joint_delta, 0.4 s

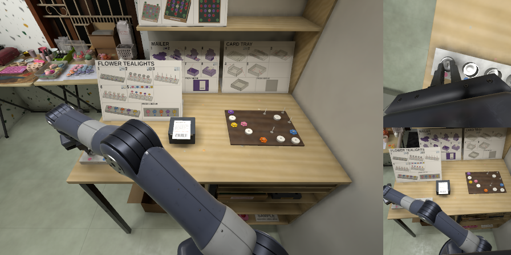R joints -51 64 34 -7 70 29, 515 522 55, 22 9 -97, 40 -92 1, 16. Torso joints 424. Base. Head -6 45. Camera 22 147 632, 70 -7 -71, -10 -99 0

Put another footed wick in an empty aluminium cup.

R503481496501524497500 B500500500
